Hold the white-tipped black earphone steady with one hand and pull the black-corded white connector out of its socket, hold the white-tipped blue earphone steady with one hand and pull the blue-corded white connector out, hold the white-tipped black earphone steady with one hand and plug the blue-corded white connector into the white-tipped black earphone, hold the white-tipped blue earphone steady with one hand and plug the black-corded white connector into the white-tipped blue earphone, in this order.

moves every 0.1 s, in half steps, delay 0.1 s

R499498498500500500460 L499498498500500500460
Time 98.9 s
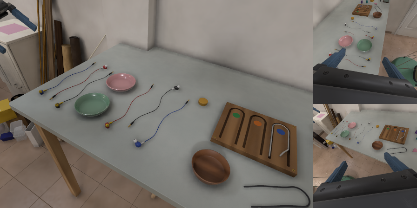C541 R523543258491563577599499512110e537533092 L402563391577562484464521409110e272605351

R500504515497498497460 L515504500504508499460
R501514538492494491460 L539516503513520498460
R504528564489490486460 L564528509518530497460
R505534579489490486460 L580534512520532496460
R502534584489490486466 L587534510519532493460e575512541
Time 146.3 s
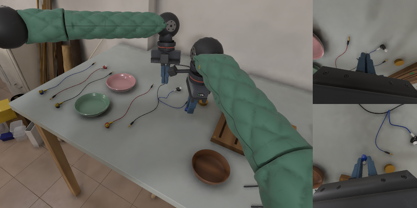C541 R535612375492600505500495600015e546560246 L515610411507595469597486479003e389553389

R497484510511506520500 L505472447487514467500e471530506
R495486509511506518500 L506476445489514467500e470530503
R495484511511506518500 L506478445489512467500e473538500
R495486511511506518500 L506484445489512467500e476546497
R496488513511508520500 L507488443490512466500e474546496
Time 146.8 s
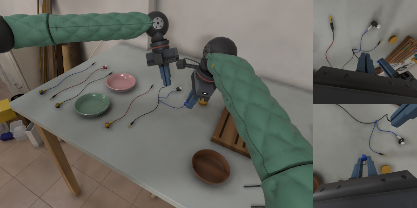C541 R534609378478596514507487599014e547564243 L516605399527587459587459471003e379558391

R496488513511508520500 L509490444491512466500
R494488513511506520500 L513490441491510466500
R494488513509506517500 L517492444493510467500
R494490513509506519500 L521496446493510467500
R494488513509506519500 L525498451494510465500
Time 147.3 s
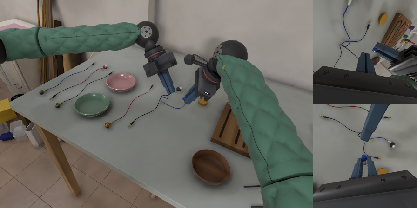C541 R533607383461589525517480597014e545570243 L520603384548571449565432467003e368572390

R495490509509506519500 L526500462494508465500
R496490507509506519500 L523498471495506467500e508554480
L515498486498504479500e510532486
L506496493
R499496498502500501500
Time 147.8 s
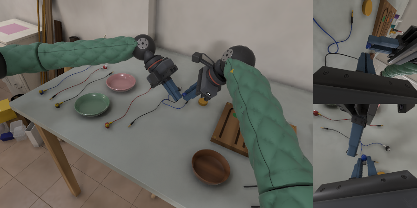C541 R532606385452582531523477595014e544574242 L525604378560557444546418466003e367581387

hold
hold
L503498503498510501500
L508496509495518503500
L508496509495514503500
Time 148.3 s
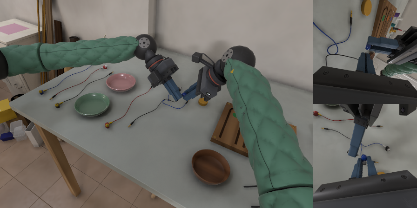C541 R532606385452582532523477595014e544574242 L526604379556556439545418465003e371581386

R501498498 L505496504
L499496502
L499496502
L499500502
hold
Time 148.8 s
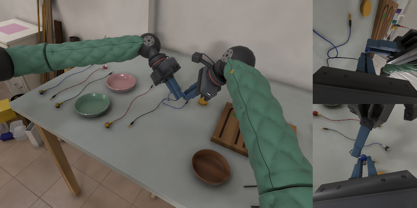C541 R532606385452582532523477594014e544574242 L526604380554556437544418465003e373581386

L503498503
L505494504
hold
hold
hold
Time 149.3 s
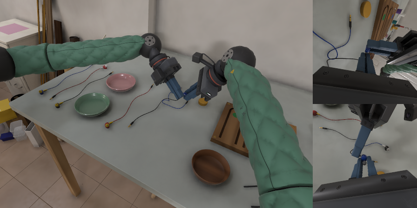C541 R532606385452582532523476594014e544574242 L527604381553556437544418465003e374581385

L505496504500502500500
L507496506499504502500
L508496507502496499500
L508496507506488495500
L503496505505492497500
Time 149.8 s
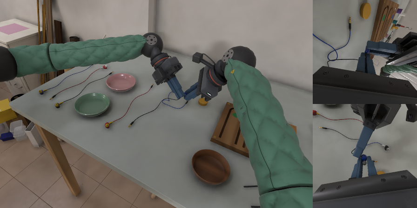C541 R533606385452582532523476594014e544574242 L528604381554556438544418464003e374581385

L501494502500500500500
L497496495
L495496490
L492496491
hold
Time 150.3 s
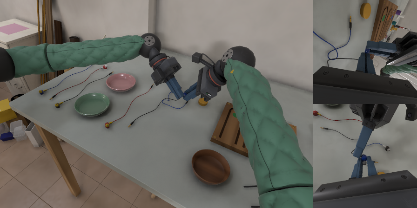C541 R532606385452582531522477595014e544574242 L527604381555556438544418465003e373582385

L498496493
hold
L500496494499502502511
Le522496496
hold
L499496498
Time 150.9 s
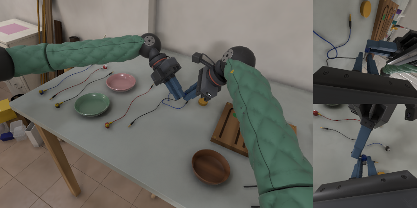C541 R532606385452582531523477595014e544574242 L527604380554556437545418464014e373581386

L496496499
L489486509
R496496493498502499500 L482476520
R474498469490508493500 L480476519504498499500
R450500443482514484500 L483484509508498500500
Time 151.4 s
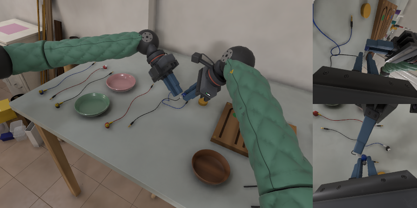C541 R530606383454584530525479595014e546574240 L523601384554557438545418464014e371579387

R437500427479518481500 L485486502510498503500
R434498422479518481500 L487486500510498503500
R430500420479518481500 L486488504510498503500
R431502423479518479500e508494486 L484490504510498503500
R431504423481520480500 L484488504510498503500
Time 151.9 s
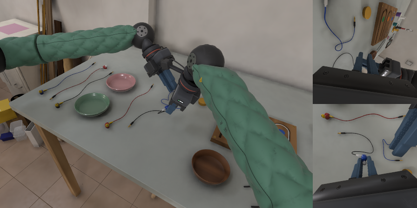C541 R513607364475595520538491592014e552570230 L519599385554563444547423458014e366576389

R436506428480526482500 L485488502510498503500
R458502452481558494500 L484486499511498503500e496482505
R484500478481592509500 L481488501512498502500e494482507
R497498495483608516500 L483488501510498501500
R501498498483612516500 L484490499510496503500
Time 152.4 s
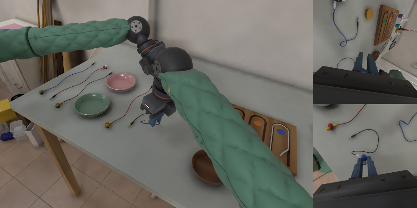C541 R504609354486598513583505555014e552571228 L515596386554569451549428452014e361571391

R501496498483614514500 L484486499510496503500
R499496498483614516500 L482486497510498503500
R499496498485612516500 L482490497510498503500
R499498498485612514500 L484490497510498503500
R501496498483614514500 L484490499510498503500
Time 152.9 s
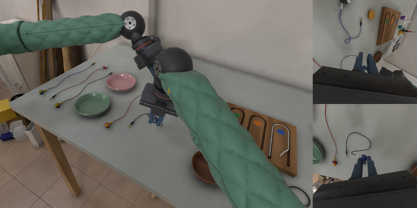C541 R504608354486598514592518466014e551575228 L511595386553574458553433448014e357568392

R499498498483610516500 L482488497510498501500
R501498498485614516500 L482488497510498501500
R501498498485612514500 L483490495510498503500
R501496498483612514500 L482490497510498503500
R494498492483608514500e480536511 L483490495510498503500
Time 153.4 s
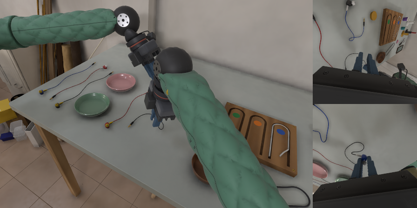C541 R504609354486598514517516403014e548581229 L507593386553578466555438443014e353565394

R472506467485578500500 L482490497510498503500
R449520441486544485500 L483490495510498503500
R442526435486524477500e497502503 L482488497510498501500
R450532445486518477500e505476510 L483488495510498501500
R469538465490512484500e505478510 L482490497510496503500
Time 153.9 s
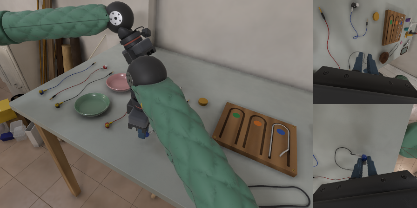C541 R494613343500600507466506406014e546586228 L502591386552581474557444439014e349562394

R491538487 L484490497510498503500
R499532496 L486492498510498503500
R501516498 L490492497510498503500
hold
L497494497
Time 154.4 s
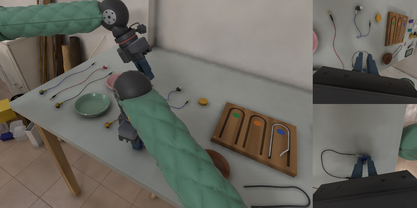C541 R492621341505600504463505407014e547585228 L499589386550584482559451436014e345558395

hold
hold
R501500498500502500510
hold
hold
hold
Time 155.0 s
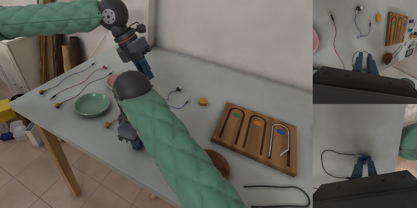C541 R492621341505600503462505408014e547585229 L498589386550584482559451436014e345558395

hold
hold
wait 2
R499494496
R499472496
R500444494504500501500
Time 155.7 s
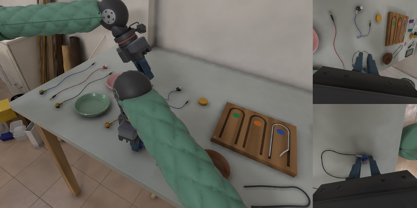C541 R492621341505600503462505408024e547585229 L498589386550584482559451436014e345558395

R499428483516500496500
R500426466526498491500
R498430451533498489500
R498434443533500489500 L501496496
R498446445534500491500
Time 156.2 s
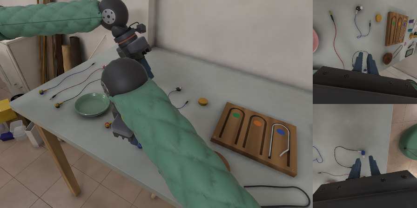C541 R491603333510597523464525410024e553579217 L498589386550584482559451436014e345558395

R499458456532500491500 L501498498
R499476475521500494500
hold
hold
hold
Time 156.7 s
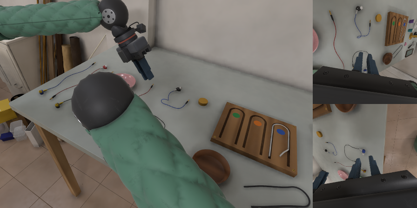C541 R491596326516590540466543416024e556580209 L498589386550584482559451436014e345558395

L499496496
hold
hold
R499498496 L501496498
hold
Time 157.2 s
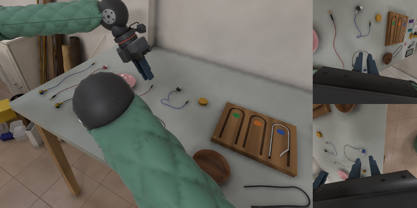C541 R491596326516591539466542416024e556580208 L498589386550584482559451436014e345558395

hold
hold
hold
hold
hold
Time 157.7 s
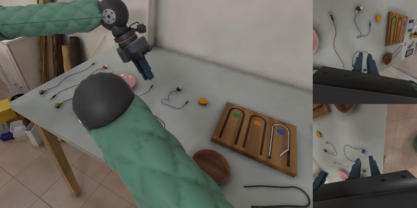C541 R491596326516591539466542416024e556580208 L499589386550584482559451436014e345558395

hold
hold
hold
hold
hold
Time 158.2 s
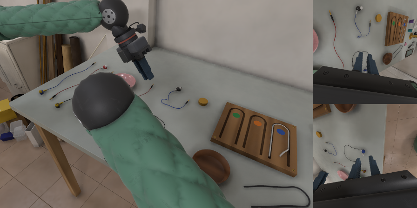C541 R491596326516591539466542416024e556580208 L499589386550584482559451436014e345558395

done
